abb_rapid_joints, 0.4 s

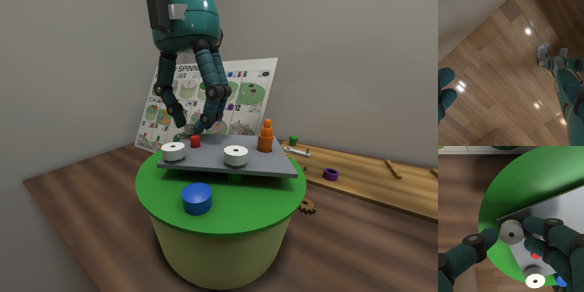R joints 95 44 -66 104 95 -96 -144, 417 -57 163, 0 0 -100, -71 -70 0, 25, tips 0 -22 145, 12 20 146, -12 21 146. L joints 90 127 -56 127 -56 101 -63, 233 419 302, 1 0 -100, -1 -100 0, 112, tips 0 65 146, 12 -64 147, -12 -64 147. Torso joints 479. Base. Head -18 24. Camera 196 -29 217, 87 -28 -41, -31 -95 0
T_ROB_R: MoveAbsJ [94.9,44.4,-66.0,104.1,95.4,-95.7,-144.4], vmax, fine, tool0;
T_ROB_R: g_MoveTo 25.4;
T_ROB_R: Set_thumb [0.0,-21.9,145.3];
T_ROB_R: Set_index [11.5,20.2,146.0];
T_ROB_R: Set_middle [-11.5,20.8,146.1];
T_ROB_L: MoveAbsJ [90.1,127.4,-55.7,126.6,-55.9,100.8,-63.3], vmax, fine, tool0;
T_ROB_L: g_MoveTo 112.4;
T_ROB_L: Set_thumb [0.0,65.5,145.8];
T_ROB_L: Set_index [11.5,-63.9,146.9];
T_ROB_L: Set_middle [-11.5,-64.1,146.8];
Set_torso [478.6];
Set_base [0.0,0.0,0.0];
Set_head [-18.1,24.1];

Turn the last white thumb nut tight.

T_ROB_R: MoveAbsJ [94.4,44.2,-66.3,104.2,94.8,-95.2,-144.3], vmax, fine, tool0;
T_ROB_R: g_MoveTo 17.7;
T_ROB_R: Set_thumb [0.0,-18.4,144.9];
T_ROB_R: Set_index [11.5,14.5,146.0];
T_ROB_R: Set_middle [-11.5,14.9,146.1];
T_ROB_L: Set_thumb [0.0,66.4,146.0];
T_ROB_L: Set_index [11.5,-64.3,147.1];
T_ROB_L: Set_middle [-11.5,-64.5,146.9];
Set_base [-0.1,0.0,0.0];
